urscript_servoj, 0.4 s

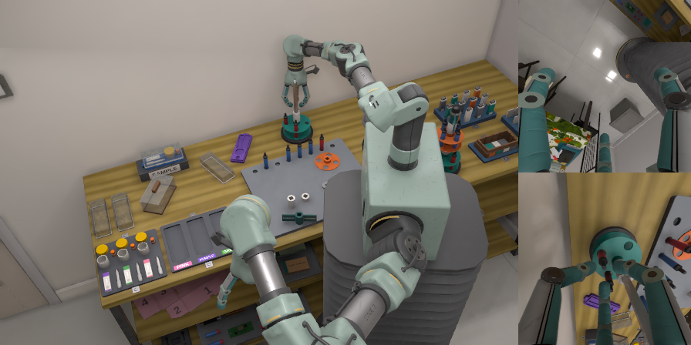R joints 60 80 -77 44 134 -95 -103, 326 -727 127, 1 14 -99, -4 99 14, 29, tips 0 -22 146, 19 11 146, -20 11 146. L joints 129 61 -91 120 -110 139 -79, 338 301 464, 0 0 -100, 0 -100 0, 142, tips 0 82 147, 71 -41 147, -71 -41 147. Torso joints 427. Base. Camera 193 857 1429, 13 -67 -73, -99 -11 -8
servoj([1.0494, 1.3929, -1.3451, 0.7702, 2.3341, -1.6530, -1.7926]) # right
rq_move(204) # right
set_thumb([0.000, -0.022, 0.146]) # right
set_index([0.019, 0.011, 0.146]) # right
set_middle([-0.020, 0.011, 0.146]) # right
servoj([2.2457, 1.0733, -1.5870, 2.0909, -1.9126, 2.4254, -1.3858]) # left
rq_move(0) # left
set_thumb([0.000, 0.082, 0.147]) # left
set_index([0.071, -0.041, 0.147]) # left
set_middle([-0.071, -0.041, 0.147]) # left
set_torso([0.427])
set_base([0.000, 0.000, 0.0000])

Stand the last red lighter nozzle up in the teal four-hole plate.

servoj([1.0465, 1.3963, -1.3453, 0.7743, 2.3362, -1.6499, -1.7940]) # right
set_index([0.020, 0.011, 0.147]) # right
servoj([2.2469, 1.0726, -1.5839, 2.0946, -1.9101, 2.4261, -1.3809]) # left
set_base([-0.002, -0.001, -0.0080])
